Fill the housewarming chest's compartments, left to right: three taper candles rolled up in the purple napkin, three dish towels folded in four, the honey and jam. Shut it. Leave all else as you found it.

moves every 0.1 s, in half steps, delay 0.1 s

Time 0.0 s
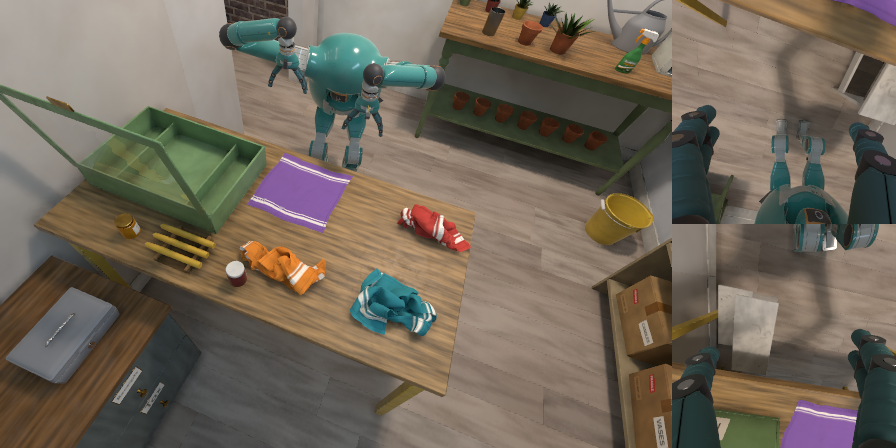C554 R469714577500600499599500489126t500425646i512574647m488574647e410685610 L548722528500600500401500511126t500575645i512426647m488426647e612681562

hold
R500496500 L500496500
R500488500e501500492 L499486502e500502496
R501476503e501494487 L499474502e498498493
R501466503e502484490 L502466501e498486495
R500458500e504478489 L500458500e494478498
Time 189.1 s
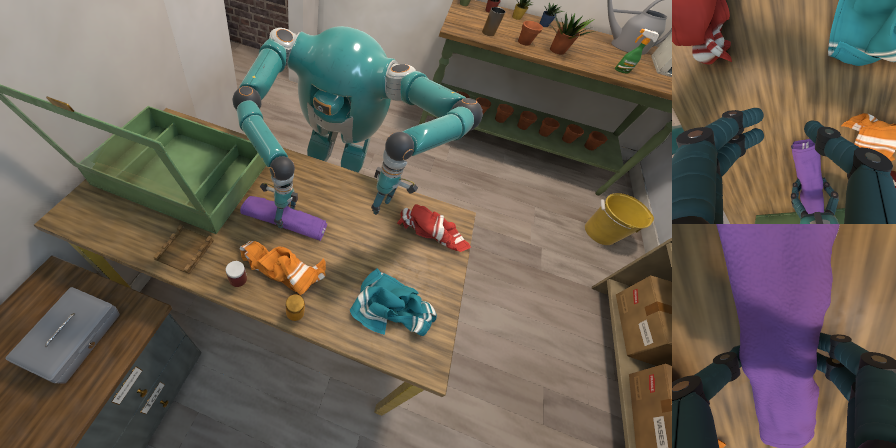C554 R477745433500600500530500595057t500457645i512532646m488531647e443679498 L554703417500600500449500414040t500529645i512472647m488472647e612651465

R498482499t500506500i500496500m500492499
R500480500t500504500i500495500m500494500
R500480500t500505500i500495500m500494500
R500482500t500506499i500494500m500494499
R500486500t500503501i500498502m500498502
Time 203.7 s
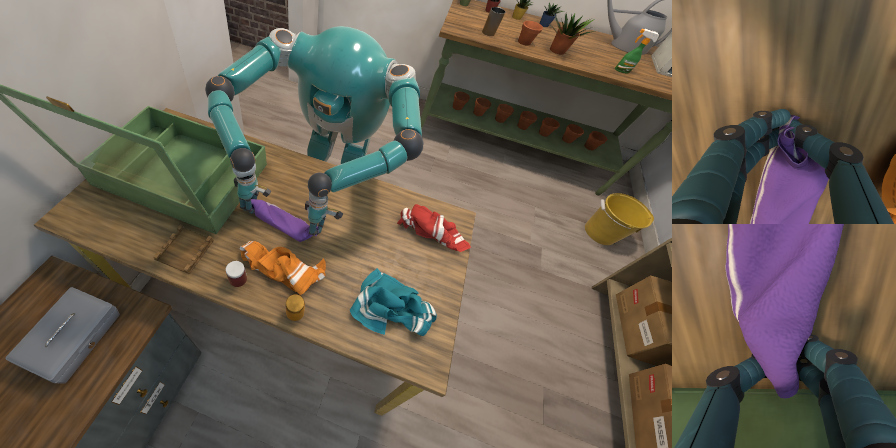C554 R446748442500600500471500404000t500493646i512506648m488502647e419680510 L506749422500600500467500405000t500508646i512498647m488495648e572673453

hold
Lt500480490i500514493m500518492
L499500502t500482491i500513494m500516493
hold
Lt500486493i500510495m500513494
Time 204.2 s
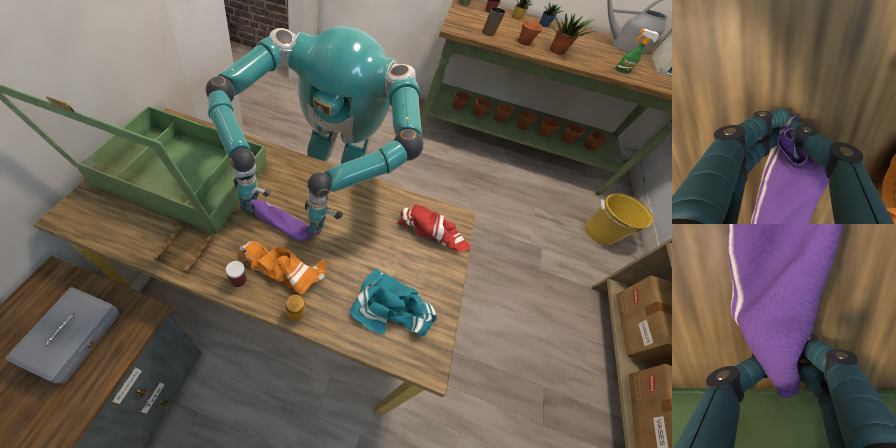C554 R446748442500600500471500404000t500493646i512506648m488502647e420680510 L506749422500600500467500405000t500508646i512498647m488495648e572673453

Lt500487494i500508496m500512495
R502502501
L498502499
Rt500519490i500482492m500485492
Rt500513494i500487495m500490495
Rt500512494i500488495m500491495 Lt500486494i500510496m500513494
Rt500514493i500487494m500490495 Lt500485492i500510495m500514493
Rt500516492i500485493m500488494 Lt500487494i500509496m500512494
Rt500518491i500484492m500486493 Lt500484493i500510495m500514494
Rt500520489i500482491m500485492 Lt500482491i500512494m500515493
Rt500522488i500480490m500483491 Lt500480490i500514493m500517492
Rt500523487m500482490 Lt500478488i500515492m500519490
Lt500477487i500516491
Lt500476487i500517491m500520489
hold
Lt500482491i500512494m500516493
Lt500480490i500514493m500517492
Lt500478488i500515492m500519490
Lt500477488i500516492m500520490
Lt500476487i500517491m500520489
Lt500478488i500515492m500519490
Lt500476487i500517491m500520489
Lt500480490i500514493m500517492
R500500500 L500498500t500486494i500509496m500512495
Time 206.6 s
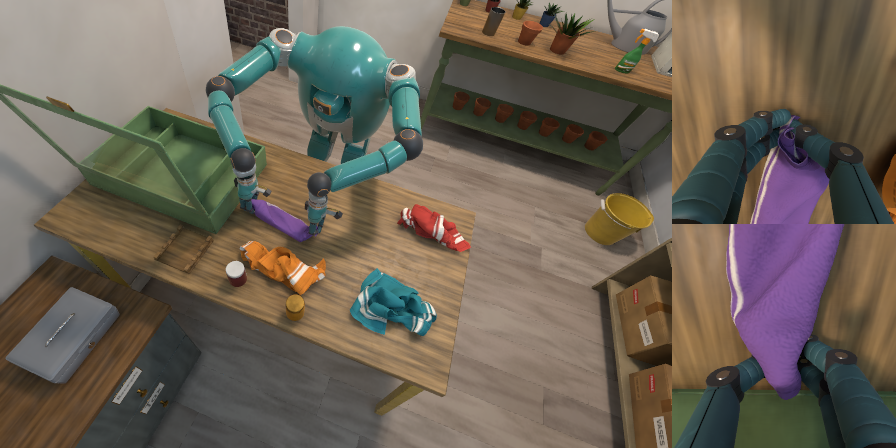C554 R447748442500600500471500404000t500493646i512506648m488502647e420680510 L506749422500600500467500405000t500508646i512498647m488495648e572674453

R500492500 L499492502
R503484499t500521489i500482491m500484492 L497486501t500487494i500508496
R503480499t500517491i500484492m500487493 L498480499
R503480499 L498478499
R501480498t500518491m500486493 L497478501
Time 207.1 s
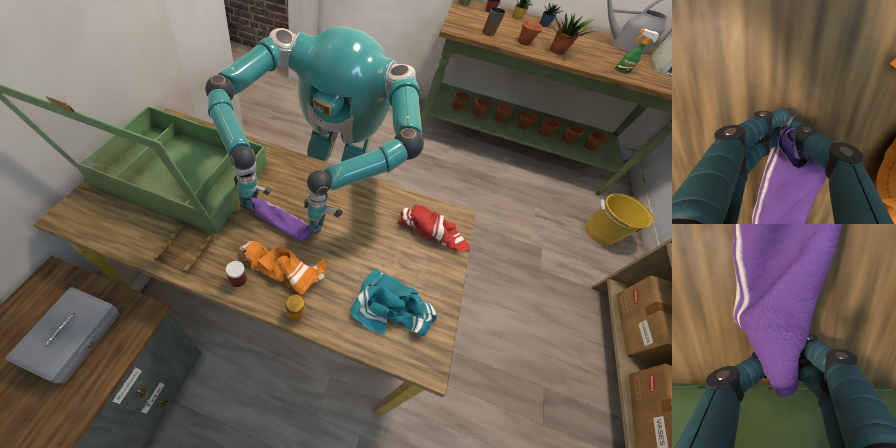C554 R447745442500600500471500404000t500493646i512506648m488502647e419679510 L506746422500600500468500405000t500509647i512498647m488495648e572672453

R500480500t500520489i500482491m500485492 L499480502t500485493i500510495m500513494
R500480500t500522488i500481490m500483491 L499480502t500483491i500512494m500515492
R503480499t500523487i500480490m500482490 L500482500t500481490i500513493m500517491
R503480499e501482498 L498482499t500479489i500515493m500518491
R503480499 L498480499t500477487i500516491m500519489
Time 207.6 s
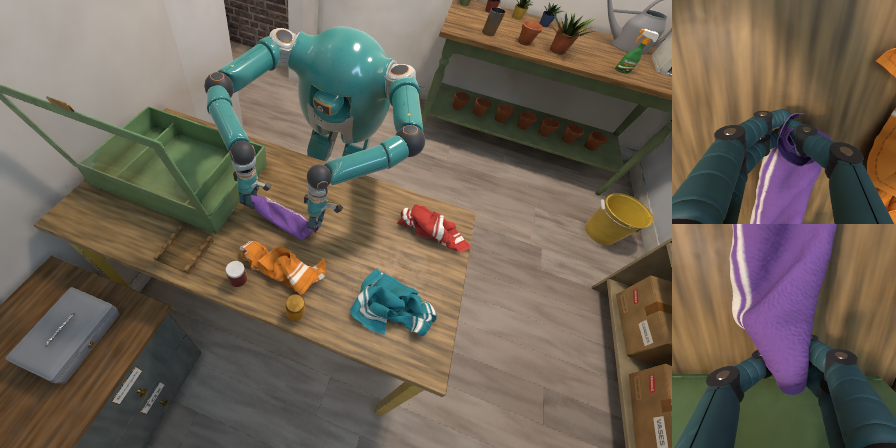C554 R447740441500600500471500404000t500493646i512506648m488501647e419676510 L505741422500600500468500405000t500508646i512498647m488496648e573670453

R502480501 L498480499t500476487i500517491m500520489
R502482501 L499482502
R500488500 L499488502
hold
hold
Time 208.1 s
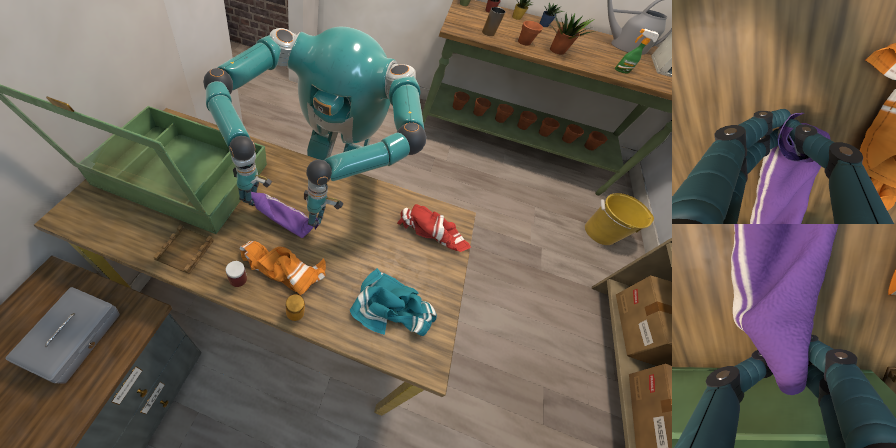C554 R448736441500600500471500404000t500493646i512506648m488501647e419673509 L505736422500600500468500405000t500508646i512498647m488496648e573667453

hold
R503480503500502500500 L501480498498502499500
R506460507500506500500 L501460496497506497500
R510448512500508500500 L501448492497508497500
R517452517500508500500 L504452491498508495500
R521458519501514498500 L504458489498514493500
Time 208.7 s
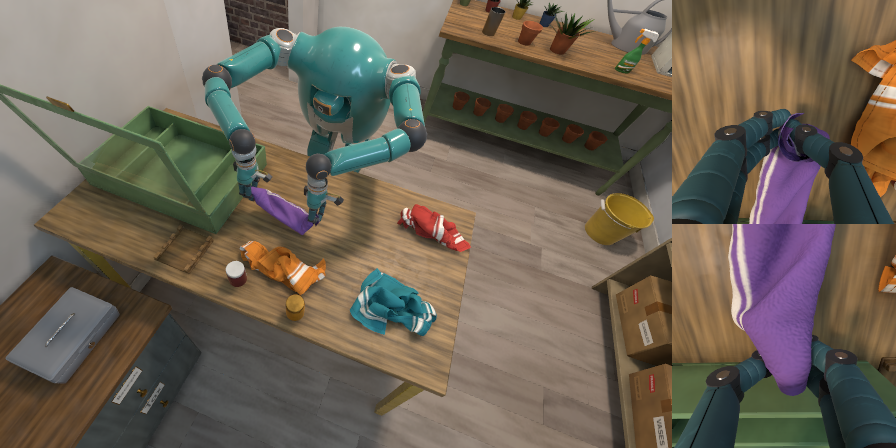C554 R449729443500600500467500406000t500493646i512506648m488501647e418669510 L505730421502600499464499407000t500508646i512498647m488496648e572664454

R521466517501518498500 L504466489497520492500
R523468517500520500500 L503470486494522493500
R526470521502522501500 L505470487495522492500
R530470522502522501500 L506470485495522492500
R532472523500522500500e501478503 L508472486495520492500
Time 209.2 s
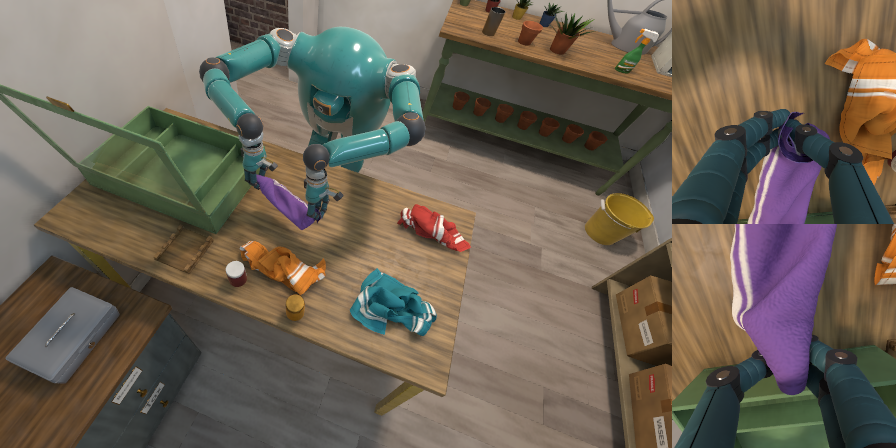C554 R455720448500600500452500412000t500493646i512506648m488501647e417665511 L507720418508600494449499414000t500508646i512498647m488496648e569659454

R534476522500522500500e504478501 L508478486494522493500
R536480522501522498500 L506480485496522494500
R539486521503524499500 L508486484496522494500
R540488519502524501500 L508488484495524496500
R542490518500524500500 L508490486494524498500
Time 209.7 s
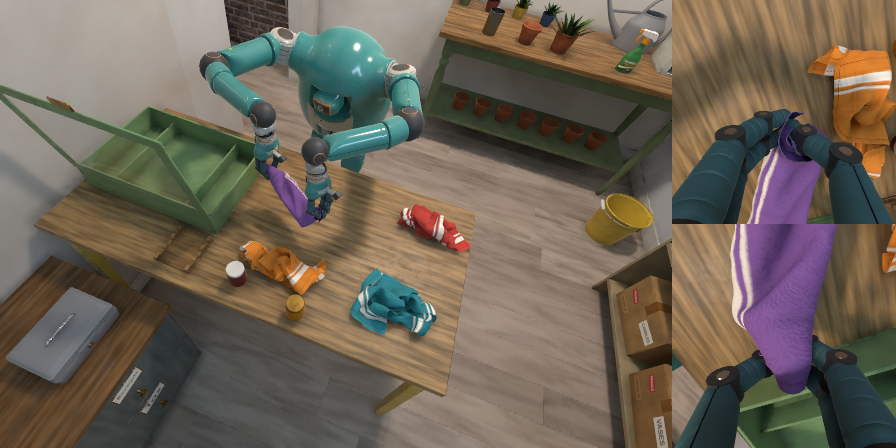C554 R464714454500600500435500424000t500493646i512506648m488501647e419660511 L509714414512599488433499426000t500508646i512499647m488496648e568656455

R545492517500524500500 L508492486493524497500
R545494517500524500500 L506494485493524495500
R545496517500524500500 L506496485495526496500
R547496518500524500500 L506496485495524496500
R543496516500524500500 L508496486495522496500
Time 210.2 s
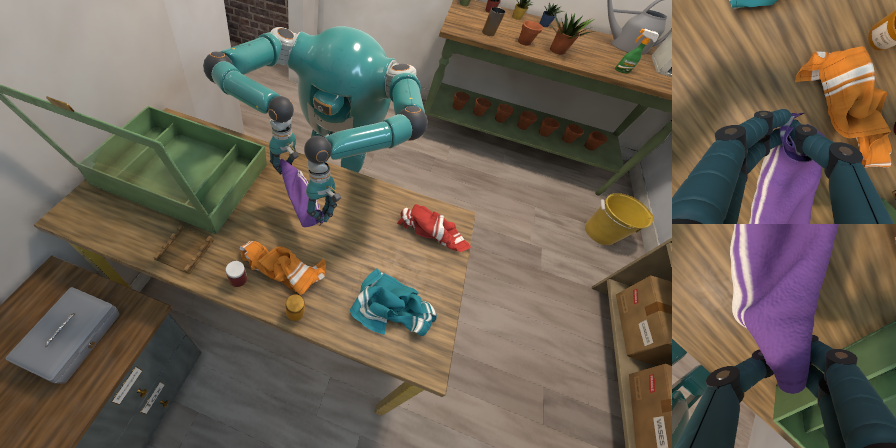C554 R476712458500600500420500441000t500493646i512506648m488500647e423659509 L510712409512597480417498444000t500508646i512499647m488496648e570655455

R527496513501514498500 L505496491496514499500
hold
hold
R498500499500500500500
hold
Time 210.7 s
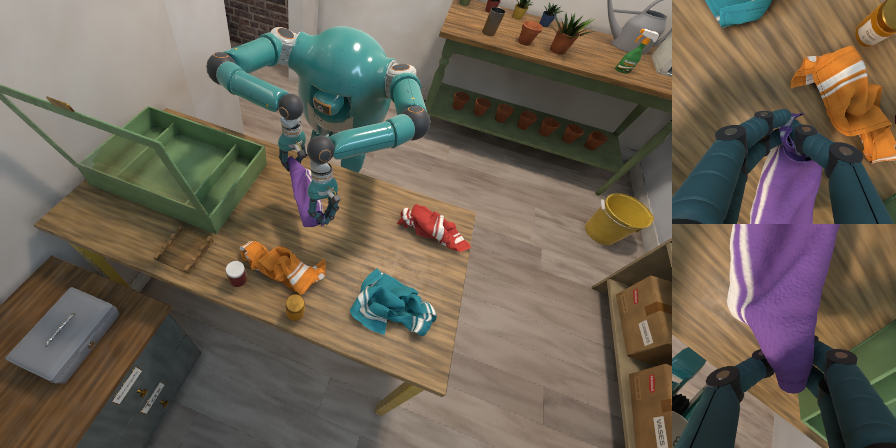C554 R482711460500600500414500450000t500493646i512506648m488500647e425658507 L511712407511597476412498453000t500508646i512499647m488496648e572654455

hold
B500501496
B502503486
B503505474
B505508461
